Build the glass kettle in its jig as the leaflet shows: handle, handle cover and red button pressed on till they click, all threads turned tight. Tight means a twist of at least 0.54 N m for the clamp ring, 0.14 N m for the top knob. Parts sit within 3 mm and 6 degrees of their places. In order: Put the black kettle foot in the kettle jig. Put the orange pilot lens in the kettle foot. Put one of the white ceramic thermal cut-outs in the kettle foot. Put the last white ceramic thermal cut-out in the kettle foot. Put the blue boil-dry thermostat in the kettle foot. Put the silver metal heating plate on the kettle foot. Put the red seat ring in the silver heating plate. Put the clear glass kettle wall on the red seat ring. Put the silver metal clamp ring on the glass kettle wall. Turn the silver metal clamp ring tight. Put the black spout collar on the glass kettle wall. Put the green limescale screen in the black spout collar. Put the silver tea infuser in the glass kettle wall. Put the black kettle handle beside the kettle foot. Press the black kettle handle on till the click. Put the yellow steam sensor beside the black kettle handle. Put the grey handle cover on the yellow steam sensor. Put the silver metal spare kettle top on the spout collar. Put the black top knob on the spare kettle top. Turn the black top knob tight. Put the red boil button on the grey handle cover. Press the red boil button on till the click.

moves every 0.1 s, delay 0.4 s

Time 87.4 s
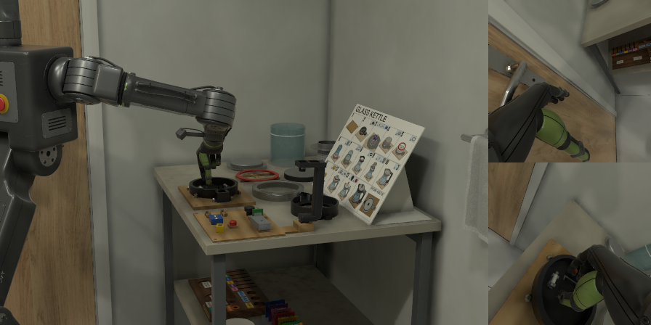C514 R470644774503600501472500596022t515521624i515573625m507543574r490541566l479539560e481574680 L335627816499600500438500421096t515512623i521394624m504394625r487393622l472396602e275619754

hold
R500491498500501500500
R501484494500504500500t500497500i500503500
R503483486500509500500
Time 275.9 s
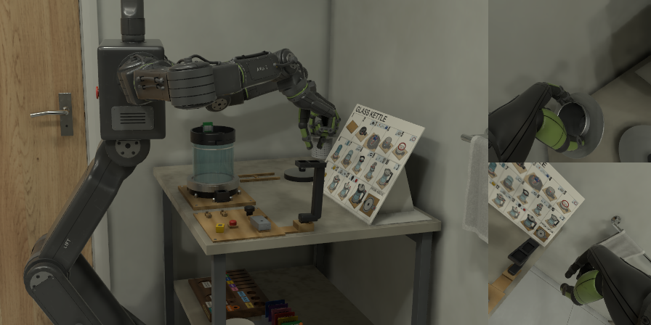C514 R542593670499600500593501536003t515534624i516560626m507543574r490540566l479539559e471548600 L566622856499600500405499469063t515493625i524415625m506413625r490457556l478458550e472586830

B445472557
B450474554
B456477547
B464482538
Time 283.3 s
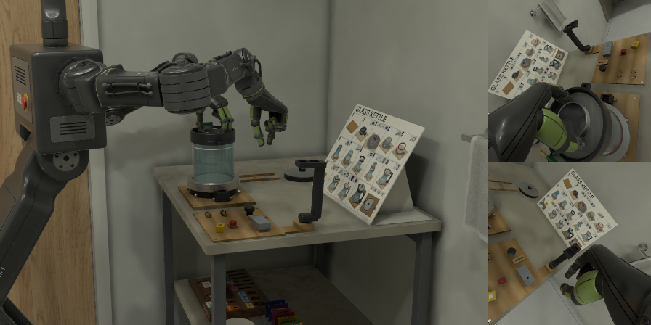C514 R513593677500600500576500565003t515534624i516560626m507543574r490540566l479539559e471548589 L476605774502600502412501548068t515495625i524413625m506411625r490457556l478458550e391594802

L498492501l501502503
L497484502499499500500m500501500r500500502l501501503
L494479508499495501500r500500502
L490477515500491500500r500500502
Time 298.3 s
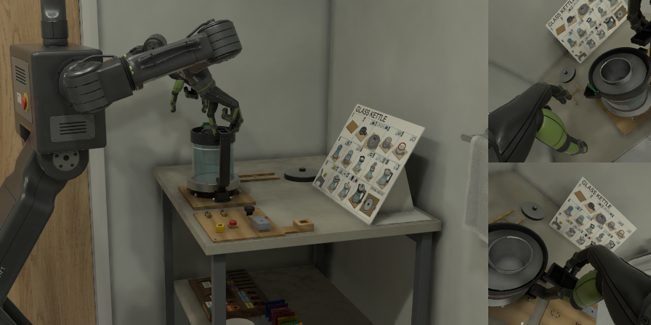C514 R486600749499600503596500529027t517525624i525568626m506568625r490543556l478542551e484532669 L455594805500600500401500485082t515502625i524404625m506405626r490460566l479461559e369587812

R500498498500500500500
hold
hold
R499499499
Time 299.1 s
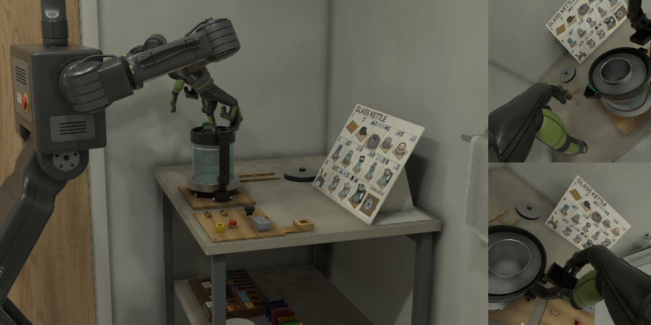C514 R485599749501600502597499524027t517525624i525568626m506567625r490543556l478542551e483531671 L455594805500600500401500485082t515502625i524404625m506405626r490460566l479461559e369587812

R499504498500497500500
R499505498500493500500
R500504498501494499500
R500503499501497499500
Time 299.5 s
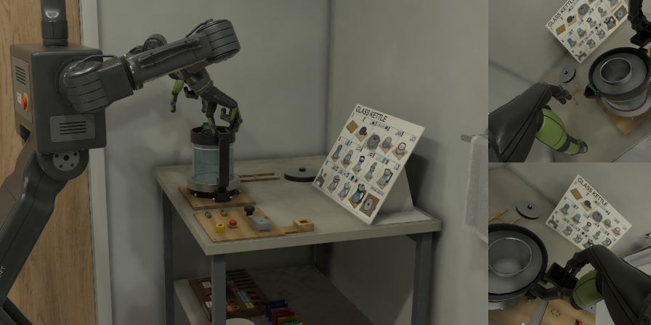C514 R485600749501600502597498524027t517525624i523568626m506568625r490543556l478542551e483532672 L455594805500600500401500485082t515502625i524404625m506405626r490460566l479461559e369587812

R499503499t503541481
R499503499
hold
hold
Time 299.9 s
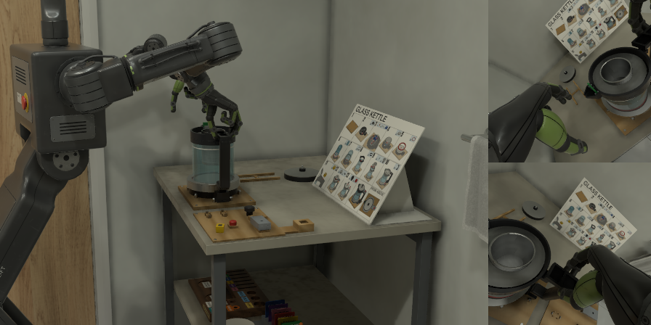C514 R485603749502600502595498531027t516525624i523568626m506568625r490543556l478542551e484533670 L455594805500600500401500485082t515502625i524404625m506405626r490460566l479461559e369587812

hold
R499502499
R499504499500501500500t503532488i498482494m500485494
R499503499t501511497i499494498m500495498
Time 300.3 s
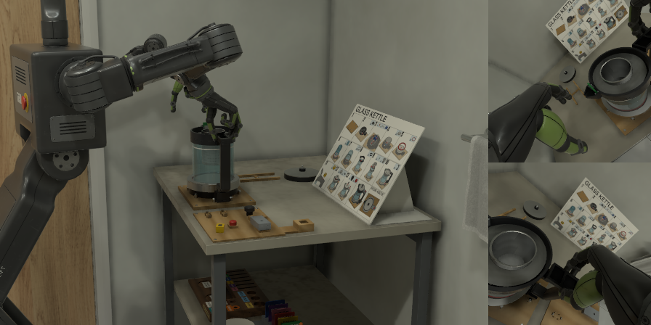C514 R485604749502600502595497532027t515525624i523568626m506568625r490543556l478542551e484534670 L455594805500600500401500485082t515502625i524404625m506405626r490460566l479461559e369587812

Rt500499500i500501500m500501500
Rt500497500i500503500m499503500
Rt500496500i500505500m500505500
Rt500488500i500513500m500514500r500498504l501498503
Rt500490500i500510500m500510500r500499504l500499503
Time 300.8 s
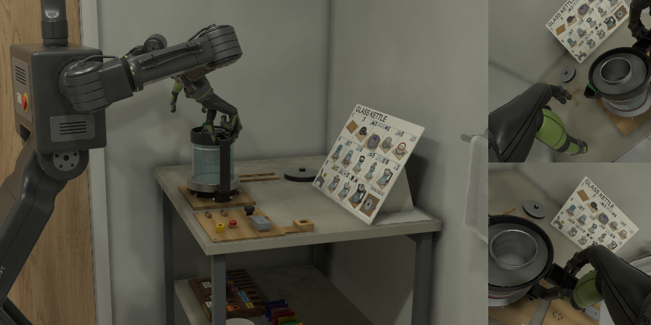C514 R485605749502600502595497531028t515525624i523568626m507568625r490543556l478542551e484535671 L455594805500600500401500485082t515502625i524404625m506405626r490460566l479461559e369587812

Rt500494500i500506500m500505500r500498507l500499504
Rl500499502
Rt500501500i500499500r500500504l501497504
R499498499t500508500i500494500m500494500r500499504l501498505
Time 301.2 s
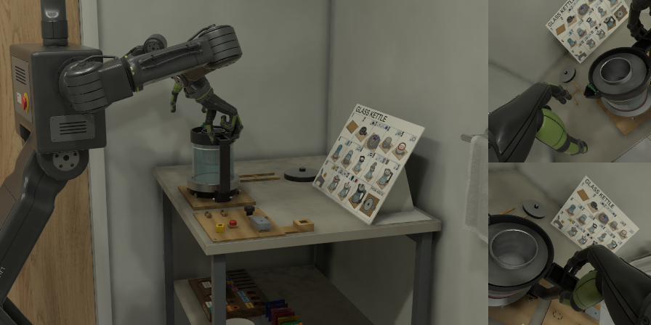C514 R485606749502600502595498531040t515519624i523574626m506574626r490543556l478542551e484535671 L455594805500600500401500485082t515502625i524404625m506405626r490460566l479461559e369587812

R500492499t500513500i500488500m500488500
R500486500499500500500i500488500m500488500e497491501
R499487504499501501500t500511500i500486500m500487500e495492506
R497493508498502502500t500510500i500488500m500489500
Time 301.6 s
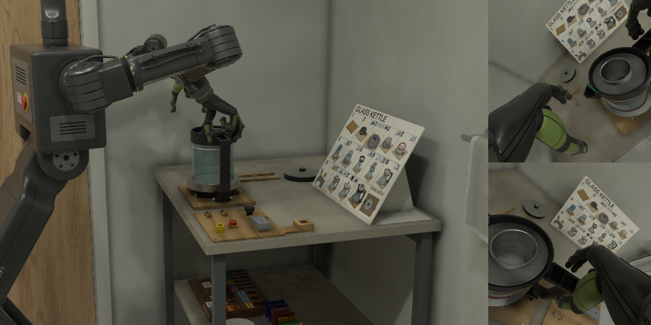C514 R485606749502600502595498531051t515513624i523580626m506579626r490541563l478540556e484535671 L455594805500600500401500485082t515502625i524404625m506405626r490460566l479461559e369587812

R497497505t500509500i500493500m500494500
Rt500504500i500495500m500496500
Rt500500499i500498499m500499499
R500499498t500506498i500494498m500495498r500501499l500501499
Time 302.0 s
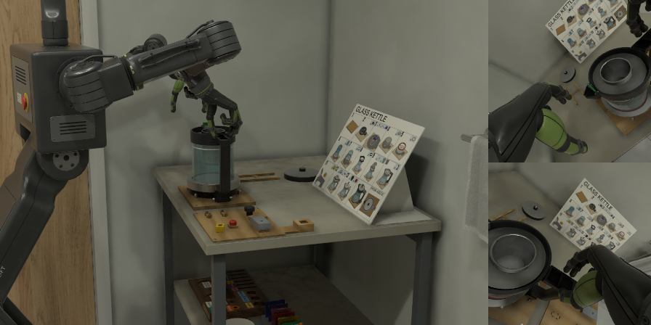C514 R485602750501600501595498530026t515526625i523567626m506567626r490540566l479539560e483532672 L455594805500600500401500485082t515502625i524404625m506405626r490460566l479461559e369587812

Rt500503500i500499500m500498500r500501500l500501500
Rt501510497i499495498m500495498r500500499l500501499
Rt502520492i498490496m499491496r500500497l500500497
Rt500498501i500502501m500501501r500500501l500499500
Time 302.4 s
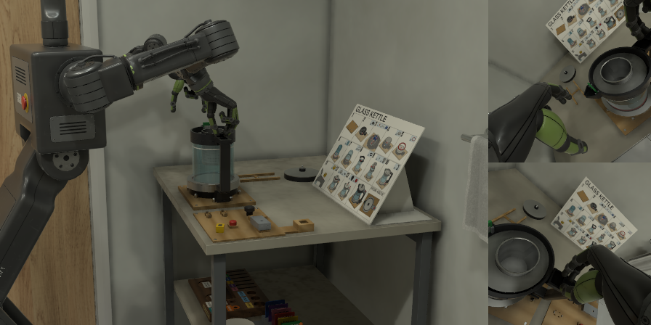C514 R484601752500600500596500529011t515533624i523559626m506559626r490540566l479539560e482532674 L455594806500600500401500485082t515502625i524404625m506405626r490460566l479461559e369587812

R499502498t499493503i501505502r500500501l500500501
R499506498
R500508498
R500509498m500501500
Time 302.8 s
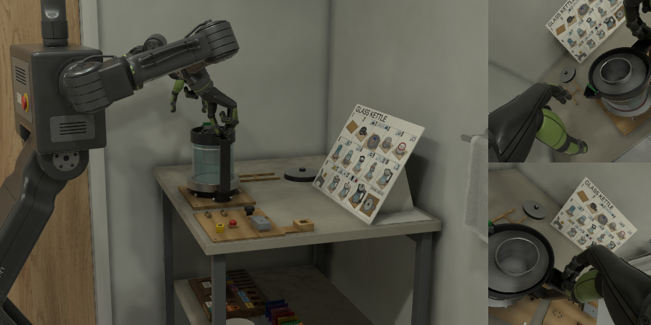C514 R484601752500600500596500529000t516543622i523553624m506554623r490540565l478540559e482532674 L455594805500600500401500485082t515502625i524404625m506405626r490460566l479461559e369587812

R500513498
R500516498t499497501
R501519497t500495502
R501521497
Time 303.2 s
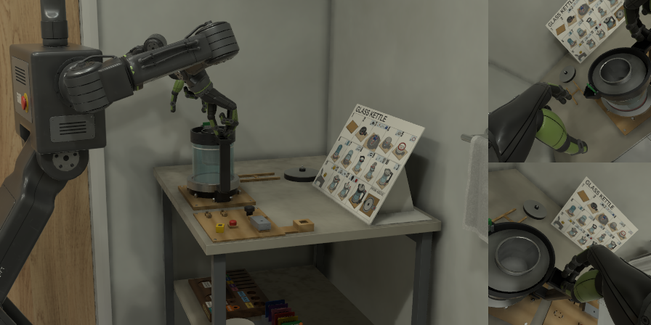C514 R484602752500600500596500529005t515538624i524558626m506557626r490540566l478539559e482533674 L455594805500600500401500485082t515502625i524404625m506405626r490460566l479461559e369587812

R501522496t501494502
Rt501493502
Rt501491503
hold
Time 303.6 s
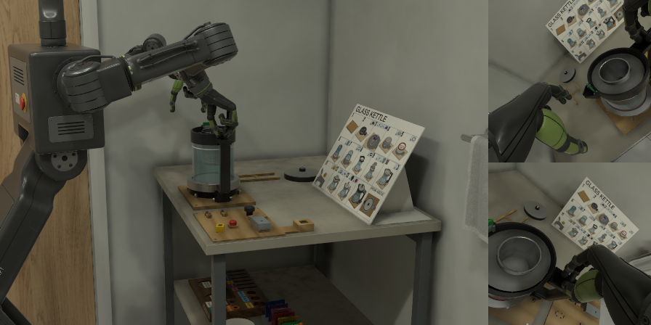C514 R484603752500600501596499529003t514539623i524558626m506558625r490540566l478539560e483534674 L455593805500600500401500485082t515502625i524404625m506405626r490460566l479461559e369587812

Rt502490504
Rt502489504
hold
Rt503488503
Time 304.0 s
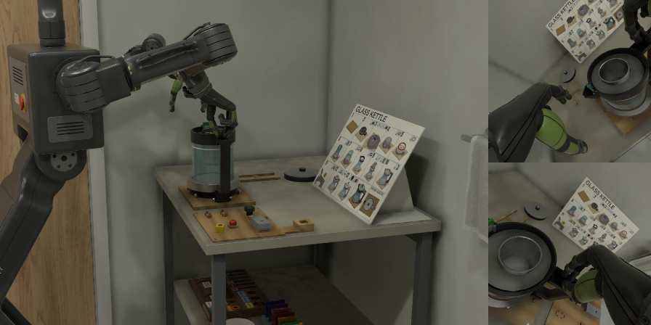C514 R484603752500600502596499529003t514540623i524558626m506558625r490540566l478539560e483534674 L455593805500600500401500485082t515502625i524404625m506405626r490460566l479461559e369587812

hold
Rt503488503
hold
Rt503488503
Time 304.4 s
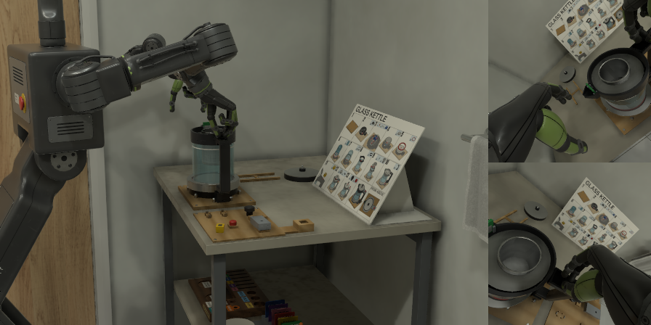C514 R484603752500600502596499529004t514538624i524558626m506558625r490540566l478539560e483534674 L455593805500600500401500485082t515502625i524404625m506405626r490460566l479461559e369587812

hold
hold
Rt503487503
hold
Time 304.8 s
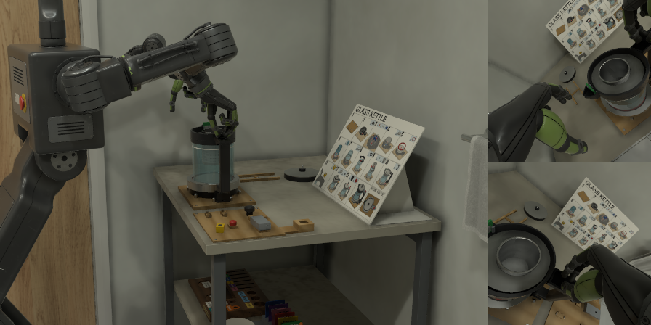C514 R484603752500600502596500529005t514537624i524557626m506558625r490540566l478539560e483534674 L455593805500600500401500485082t515502625i524404625m506405626r490460566l479461559e369587812

Rt503487502
R500517497
R500510497t503487502
R499500497t503487503i501502500
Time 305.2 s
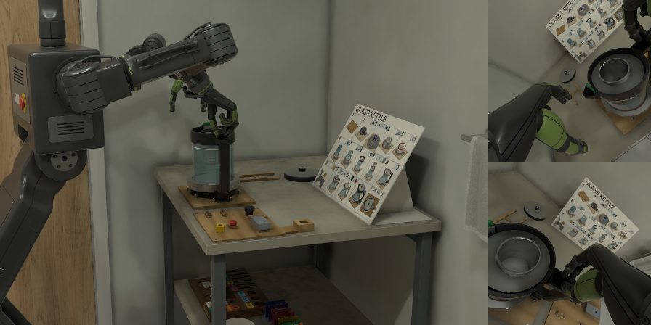C514 R484603752500600502596500529005t515537624i524557626m506558625r490540566l478539560e483534674 L455593805500600500401500485082t515502625i524404625m506405626r490460566l479461559e369587812

R498490496t503485502i501506500m501504500e498491498
R497485490500501499500t502476501i501517500m501514500e499487493
R498485482501502499500t499492499i500513500
R498490469500504500500t497501498i499508500m500509500
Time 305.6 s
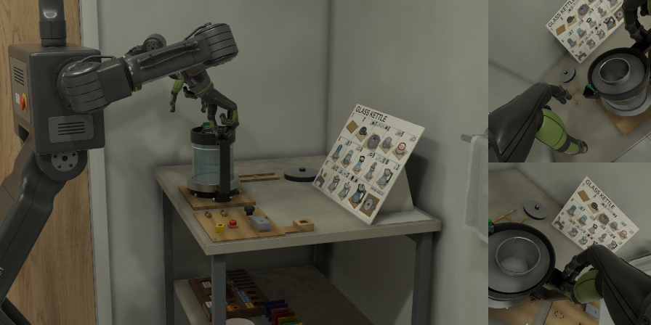C514 R485603752500600501596500529006t515535624i523556625m506557625r490540566l478539560e483534674 L455594805500600500401500485082t515502625i524404625m506405626r490460566l479461559e369587812

R499493458500507500500t497508498
R499501452500508500500t498506499
R499511450500508500500e507500469
R498522454499507500500e507506474
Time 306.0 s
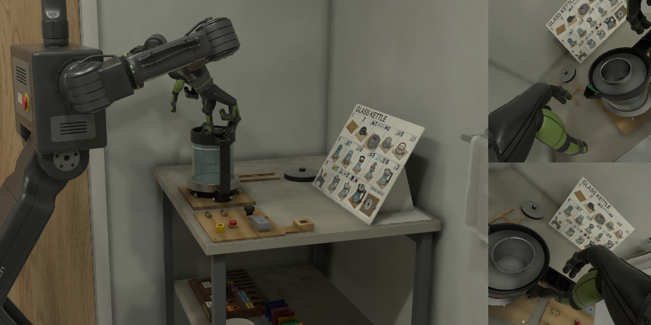C514 R484598749500600500596500528038t518515626i524569625m507568625r490540566l478539560e483530671 L455594806500600500401500485082t515502625i524404625m506405626r490460566l479461559e369587812

R498531459499507500500e507512481
R498536462499507500500
R499537462500506500500
R499538462500506500500
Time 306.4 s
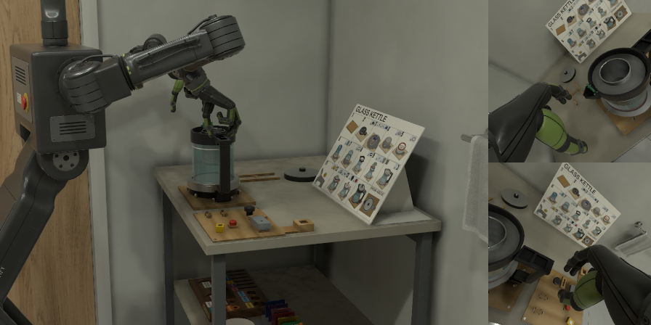C514 R484599730500600501598500517033t515523624i523571625m507571625r490540566l478539560e486529657 L455594805500600500401500485082t515502625i524404625m506405626r490460566l479461559e369587812

R498537462500506500500
R498537463500506500500e504523484
R498537464500506500500e504525480
R498535466500506500500e502537475
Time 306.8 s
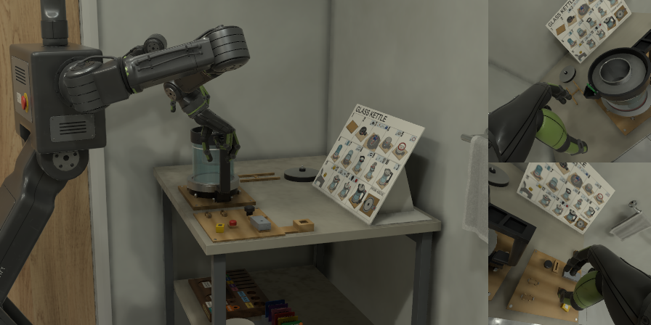C514 R483614713500600500600500508032t515523624i523571625m507571625r490540566l478539560e489536649 L455594806500600500401500485082t515502625i524404625m506405626r490460566l479461559e369587812

R498531469500505500500e499541469 Le500500500
R499524475500504500500e497532474
R499517482500503500500e498516484
R499508491e499506493
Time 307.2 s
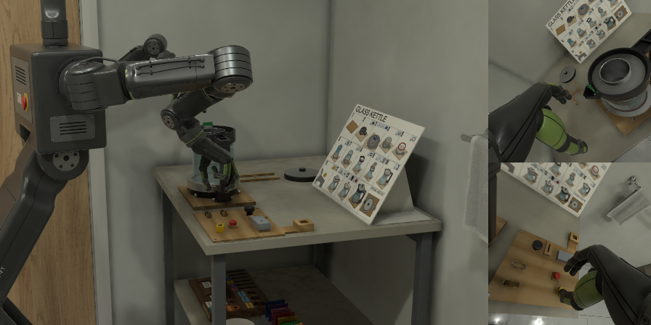C514 R483631698500600500600500499032t515523624i523571625m507571625r490540566l478539560e492546641 L455594805500600500401500485082t515502625i524404625m506405626r490460566l479461559e369587812

hold
R499500499
hold
hold
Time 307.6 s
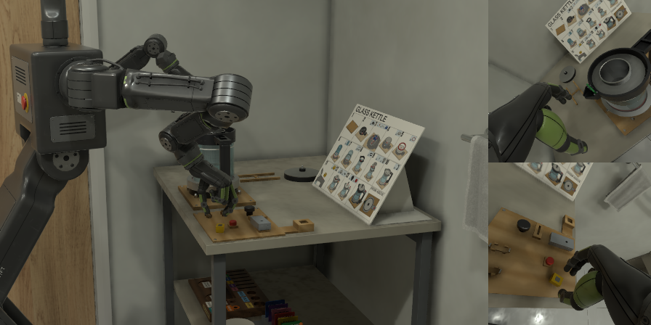C514 R483642687500600500600500493032t515523624i523571625m507571625r490540566l478539560e491559630 L455594805500600500401500485082t515502625i524404625m506405626r490460566l479461559e369587812

R501503501e500504500
R503508504e499512500
R505512505e498516501
R504515505
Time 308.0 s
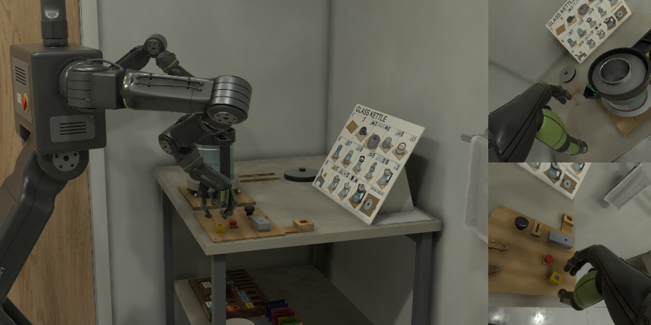C514 R482643686500600500600500492032t515523624i523571625m507571625r490540566l478539560e491560630 L455594805500600500401500485082t515502625i524404625m506405626r490460566l479461559e369587812

R502514503
R501512501
R500507499
R499503499
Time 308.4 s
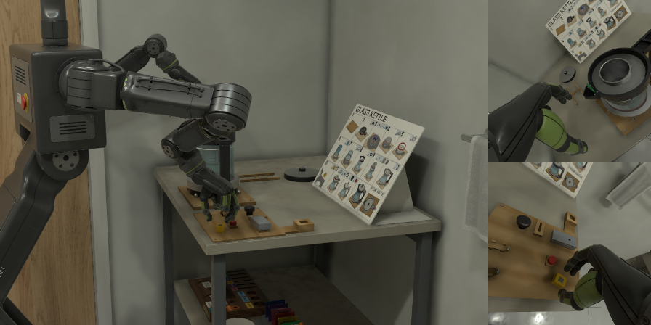C514 R484647688500600499600500492032t515523624i523571625m507571625r490540566l478539560e490564630 L455594805500600500401500485082t515502625i524404625m506405626r490460566l479461559e369587812

R499500499
Rt500502500i500499500m500498500
Rt500511500i500489500m500489500
Rt500511500
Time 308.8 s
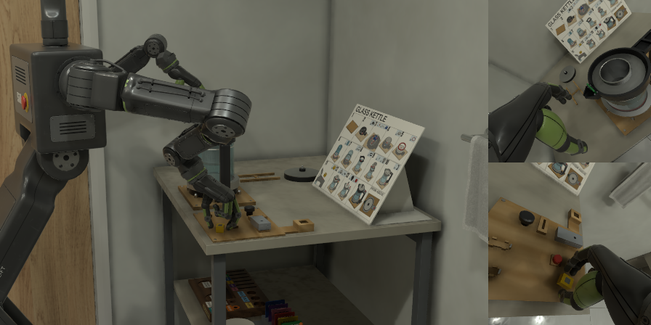C514 R485651688500600500600500493032t515523624i523571625m507571625r490540566l478539560e490568631 L455594805500600500401500485082t515502625i524404625m506405626r490460566l479461559e369587812

Rt500503500i500499500m500498500
Rt501508498i500498499m499497498r500500498l501500498
Rt502515495i499495498m499494497r500500497
Rt502517495i499492498m499492497l501500497
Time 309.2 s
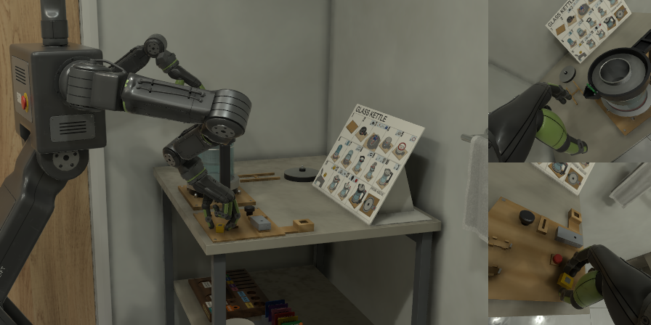C514 R485651688500600500600500493022t515528625i524565625m507565626r490540566l478539560e490568631 L455594805500600500401500485082t515502625i524404625m506405626r490460566l479461559e369587812

Rt501515495i499492498m500492497r500500497
Ri499491497m500492497r500500497l500500498
Rl500500498
Rr500500497l500500498
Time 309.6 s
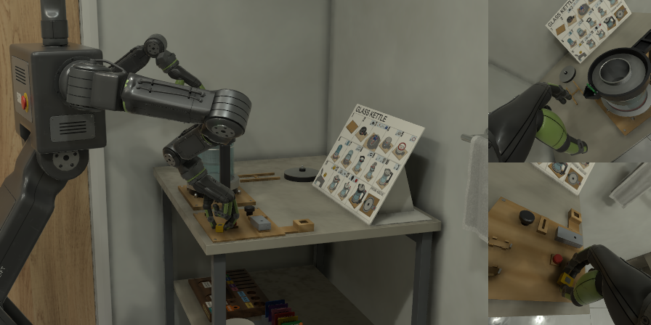C514 R485651688500600500600500493016t515533624i524564625m506563625r490540564l479539558e490568631 L455594805500600500401500485082t515502625i524404625m506405626r490460566l479461559e369587812

hold
Rt501515495i499493498r500500497l500501498
hold
R499499500
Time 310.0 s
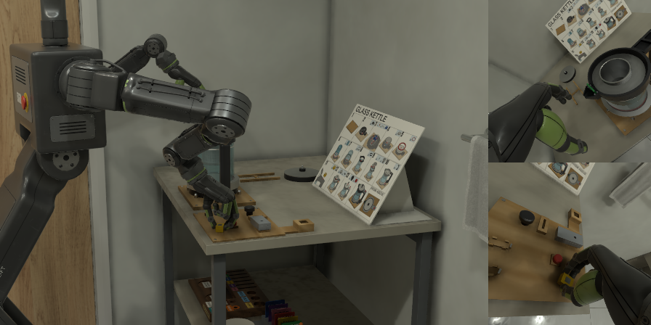C514 R485651688500600500600500493015t515532624i524563625m507562625r491540561l479540555e490568631 L455594805500600500401500485082t515502625i524404625m506405626r490460566l479461559e369587812

Rr499501499l500501498
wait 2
R500491501r500501499l500501499
R500482504
R500473511500498500500e503484506
R500467520500496500500i499492498r500502499e504480512
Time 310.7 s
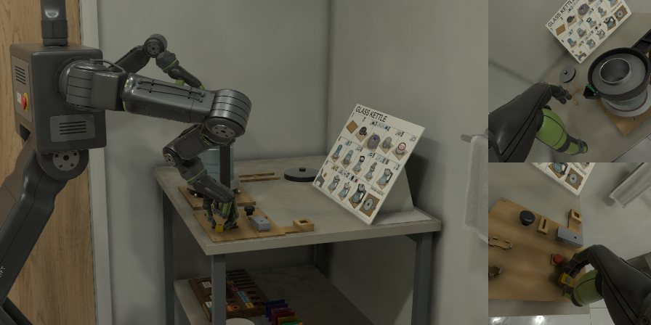C514 R485651689500600500600500493015t515533624i524563625m507562625r490541557l478541552e490568631 L455594805500600500401500485082t515502625i524404625m506405626r490460566l479461559e369587812

R500461529500494500500e504476519
R500458534500493500500
R500457535500492500500
R500456535501492500500
